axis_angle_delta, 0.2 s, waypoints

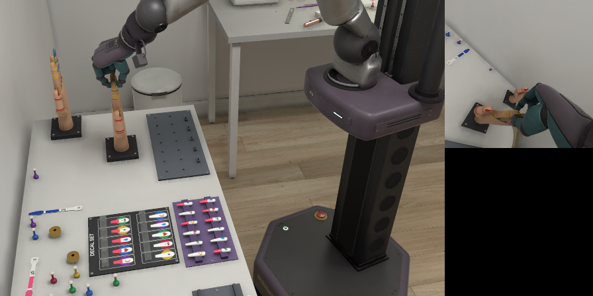R 643 -186 989, -14 -32 -94, 92 -40 0, 3, tips 15 34 124, 16 58 125, 7 45 63, -10 44 56, -22 42 51. Base. Camera 922 966 1629, -37 -72 -58, -90 44 1

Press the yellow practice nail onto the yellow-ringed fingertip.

position: 0.0 0.0 0.0; gripper: 0.4; thumb: 0.0 -0.2 0.0; index: 0.0 0.2 0.0; middle: 0.0 0.0 0.0; ring: -0.1 0.0 0.0; little: 0.0 0.0 0.0
base: -0.1 0.0 0.0
